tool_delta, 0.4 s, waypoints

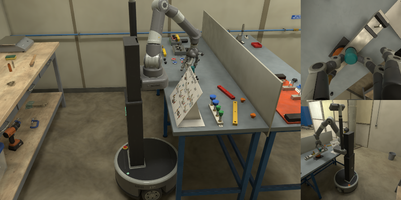R 347 913 2070, 0 100 0, -75 0 -66, 33, tips 0 -29 175, 30 95 177, 0 27 177, -30 99 175. Base. Camera 1078, -1 51 86, 100 1 0

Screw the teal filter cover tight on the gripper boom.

R500501498500500475510t500494500i500502499m500506501r500501499 B500500500
